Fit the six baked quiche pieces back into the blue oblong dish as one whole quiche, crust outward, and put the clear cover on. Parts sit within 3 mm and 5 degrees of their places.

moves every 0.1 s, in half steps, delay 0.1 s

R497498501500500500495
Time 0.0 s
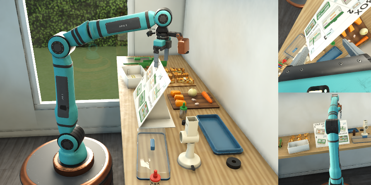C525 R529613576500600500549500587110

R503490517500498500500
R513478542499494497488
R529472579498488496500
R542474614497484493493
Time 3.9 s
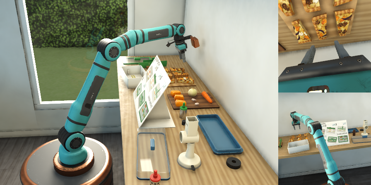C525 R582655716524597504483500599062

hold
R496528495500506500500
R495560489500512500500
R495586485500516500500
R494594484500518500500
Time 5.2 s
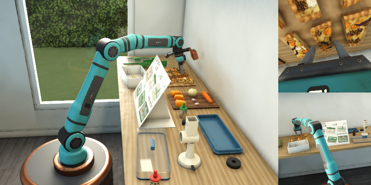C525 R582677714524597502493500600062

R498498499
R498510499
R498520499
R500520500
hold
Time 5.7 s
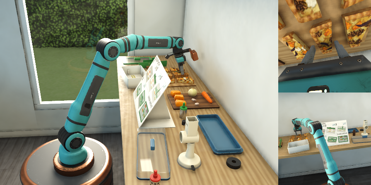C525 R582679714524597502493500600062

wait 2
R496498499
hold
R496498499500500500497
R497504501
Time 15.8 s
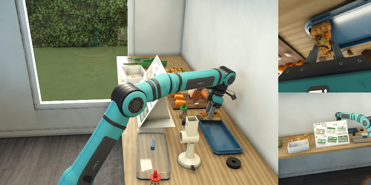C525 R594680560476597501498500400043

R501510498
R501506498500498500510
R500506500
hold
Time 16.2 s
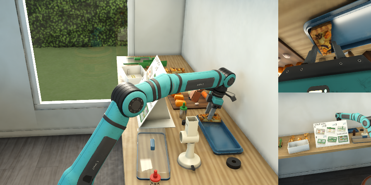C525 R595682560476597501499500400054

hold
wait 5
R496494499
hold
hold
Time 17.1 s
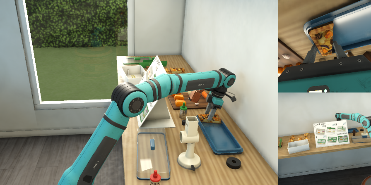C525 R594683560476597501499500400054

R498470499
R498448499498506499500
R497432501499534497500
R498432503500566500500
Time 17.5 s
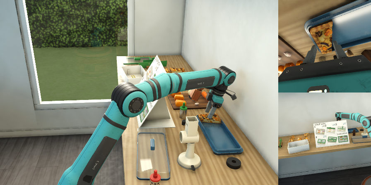C525 R594679560476597501498500400054

R498434503500596500500
R501434506500616500500
R501434506500626500500
R501432506501630498500
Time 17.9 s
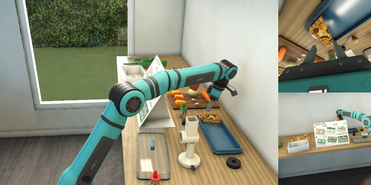C525 R595669561479597511452499412054

R503432502501630498500
R503434502503626499500
R503442502503612499500
R503452502503592499500
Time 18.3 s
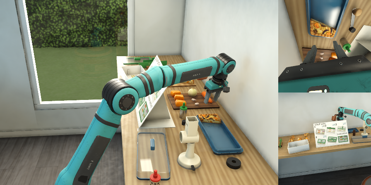C525 R595659562491597521408500461054

R502466501500562500500
hold
hold
hold
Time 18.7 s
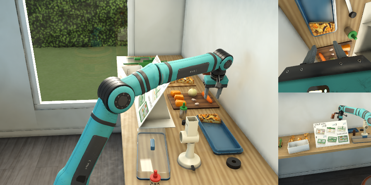C525 R596655562498597524400499494054

R497496498501500498500
hold
hold
hold
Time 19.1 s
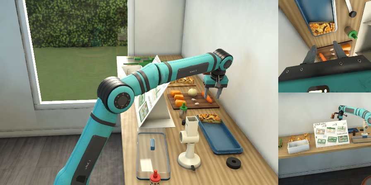C525 R596654562499597524400500495054

hold
B496503500
R497496501 B490509500
B482517500
B475524500
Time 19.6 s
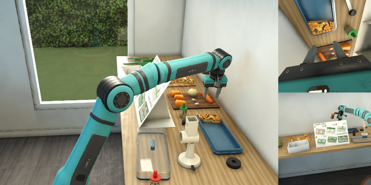C525 R595654565499597524400500495054

B468530500
B461535499
B456540500
B452545500
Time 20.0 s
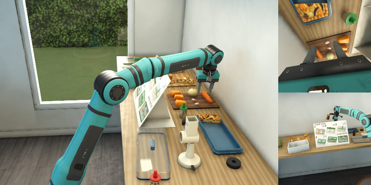C525 R589655582499597524400500495054

B449548500
B447550499
B445550500
B445550500
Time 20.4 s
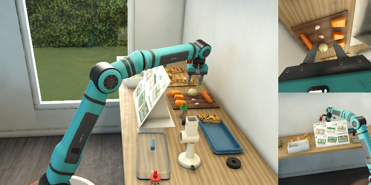C525 R581654609499597524400500495054

B446549500
B449547500
B452544500
B457540500
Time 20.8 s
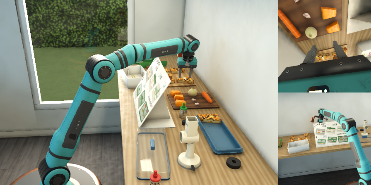C525 R571655636499597524400500495054

B462536500
B468530500
B474523500
B482516500
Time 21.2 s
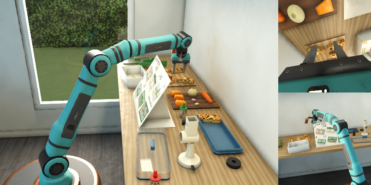C525 R565655655499597524400500495054

B490509500
hold
hold
hold
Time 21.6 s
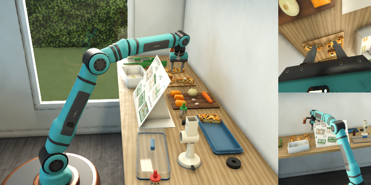C525 R563654660499597524400500495054

hold
R496468507500516500503
R493436510500534500506
R487394523500558500500
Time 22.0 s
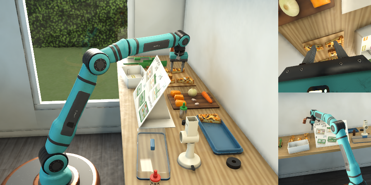C525 R563653660499597524400500498060

R479372539500574500503
R467374565500586500500
R457398587501592498500
R452466595501594498500
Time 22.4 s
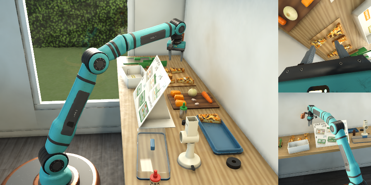C525 R561636666508597522406500535063

R452538591501594498500
R462600573501594498500
R469636554501594498503
R477650538501592498500
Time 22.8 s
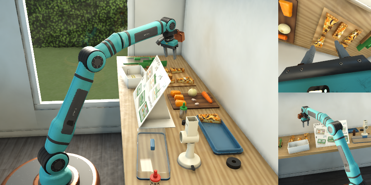C525 R554641680518597516434500575064

R481652526500590500500
R486636517500578500500
R491616511500564500500
R492598504500542500500
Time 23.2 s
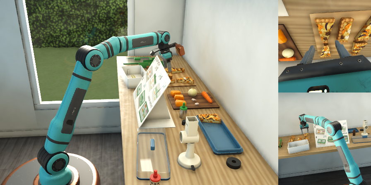C525 R552663684523597506474500597066

R494582501
R496558499
hold
hold
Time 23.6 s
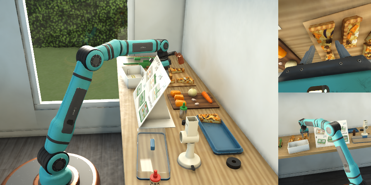C525 R551676684523597503488500599066

hold
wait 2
R499500502499504497500
R499504504499508497500
R499512504499508497500
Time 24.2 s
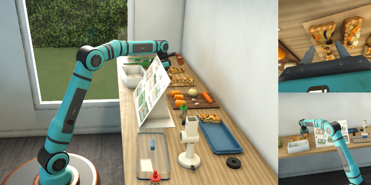C525 R551677684524597503488500599066

R498520503
hold
R498510499500502500500
hold
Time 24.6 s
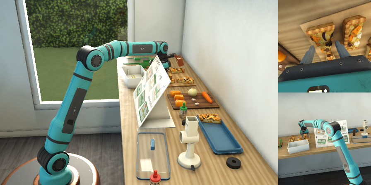C525 R552679685525597502491500600066

hold
hold
hold
R497506501500500500497
R497514501
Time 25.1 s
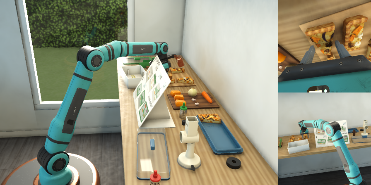C525 R552680685525597502492500600066

R497514501500500500497
hold
R498502499500500500497
hold
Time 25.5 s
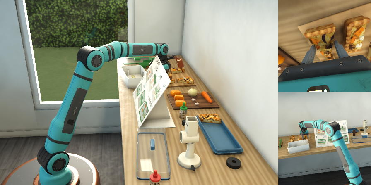C525 R552682685524597502492500600060

R498498499500500500497
hold
R496496499500500500497
hold
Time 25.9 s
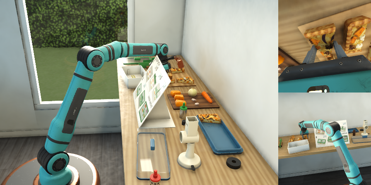C525 R552683685524597502492500600054

hold
R498496499500500500497
R498496499
hold
R498496499501500498497
hold
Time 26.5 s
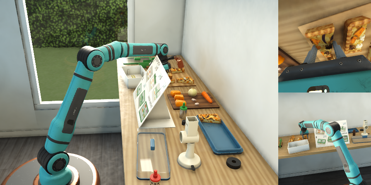C525 R552683685524597502492500600050

hold
hold
R497468501500500500497
R498438496
R501402484
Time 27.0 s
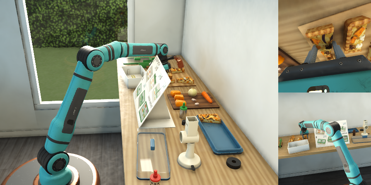C525 R552682685525597502492500600048

R504382464
R510368444
R514362428500500500497
R517362413
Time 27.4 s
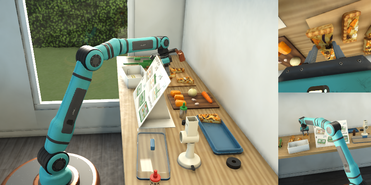C525 R553667681525597502492500600047

R521366403
R523374393
R523386388
R523418393
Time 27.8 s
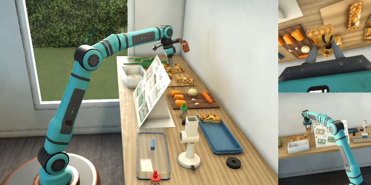C525 R556647668524597502492500600046

R519452405
R511476436
hold
R500494486
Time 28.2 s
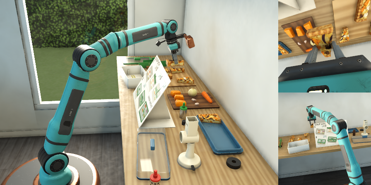C525 R560637653524597502492500600046

hold
hold
hold
hold
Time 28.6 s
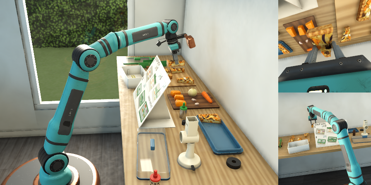C525 R560637651524597502492500600046

B505496500
B513490500
B523482500
B531474500
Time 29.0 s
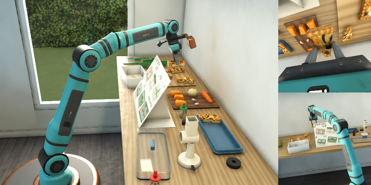C525 R562637648525597502492500600046

B539468500
B546462501
B551459500
B554456500
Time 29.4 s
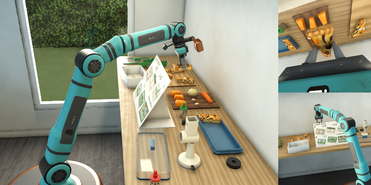C525 R570637628524597502492500600046

B556455500
B555455500
B553457500
B549461500
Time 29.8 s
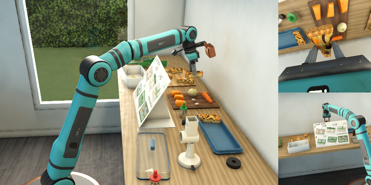C525 R580637602524597502492500600046

B543465500
B536471500
B528477500
B519485500
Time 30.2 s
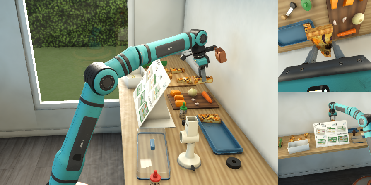C525 R588637582524597502492500600046

B509492500
hold
hold
hold
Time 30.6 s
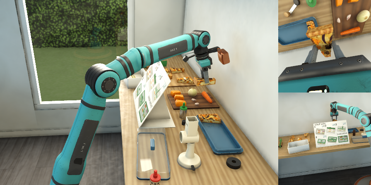C525 R590637578524597502492500600046

hold
hold
hold
R477498477
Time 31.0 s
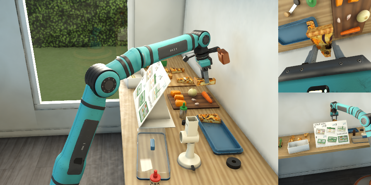C525 R590637578524597502492500600046

R459502454
R445514416
R445530387
R465556372500498500500
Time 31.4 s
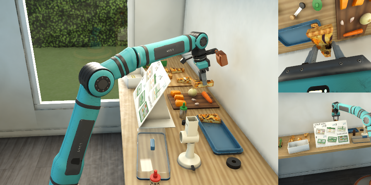C525 R585638571525597502492500600046

R489578371
R518596382
R540610399
R558620423
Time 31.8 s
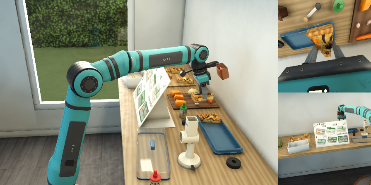C525 R584651552524597502491500600046

R565622445500498500500
R564612465
R554592480
R534558491
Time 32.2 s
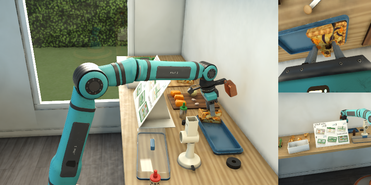C525 R594669544524597503490500600046

hold
hold
hold
hold
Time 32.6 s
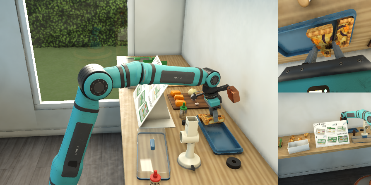C525 R598675543524597503490500600046

R499502497
R499510497
R499522497
R498530499
R498536499
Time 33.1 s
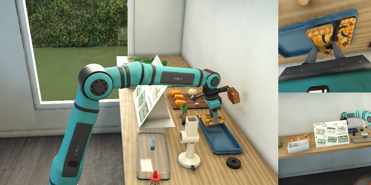C525 R598677543524597503490500600046

R497534501
R497528501
R497520501
hold
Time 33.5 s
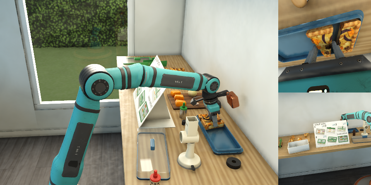C525 R598683543524597503490500600046

R498504499500500500510
hold
hold
hold
R498496499503498499500
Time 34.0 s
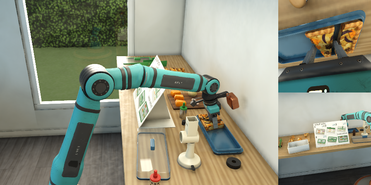C525 R598684543524597503490500600056

R497490498516494501500
R496486499532492502500
R494482498538490504500
R495482504537492503500
